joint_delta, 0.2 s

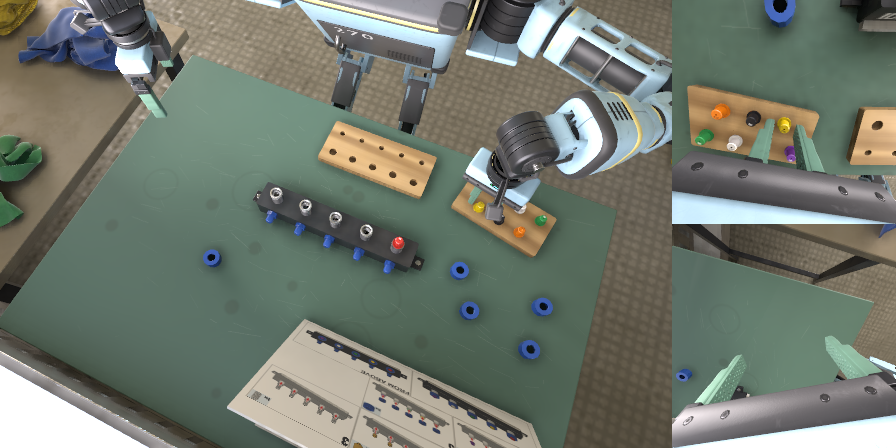R joints 156 68 -98 117 -69 103 -60, 421 -335 991, 0 0 -100, -93 -37 0, 110. L joints 127 68 -83 126 97 -98 40, 416 308 889, 0 0 -100, -31 -95 0, 28. Torso joints 304. Base. Camera 819 156 1628, -34 -13 -93, -32 95 -1

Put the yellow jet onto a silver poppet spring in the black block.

L491501496503490509500500 B500500500
